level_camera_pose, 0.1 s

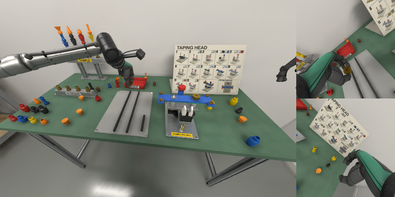R 508 195 305, 0 100 -2, -5 2 100, 40, tips 15 19 124, 23 74 126, 7 75 125, -10 41 66, -21 39 60. L -104 272 446, -1 100 -1, -12 -1 -99, 21, tips 16 -28 124, 24 -66 126, 6 -64 125, -11 -42 56, -22 -42 51. Base. Head 7 31. Camera 411, -1 65 76, 100 2 0
R627549326500600498495502600040t500500500i500500500m500500500r500500500l500500500 L474568361499600499488499401021t500500500i500500500m500500500r500500500l500500500 B500500500 E500500

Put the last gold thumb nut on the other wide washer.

R627549326500600499495502600040m500501500r500500499 L486563355499600499500499400007t501491498i499507498m500503499l501501501
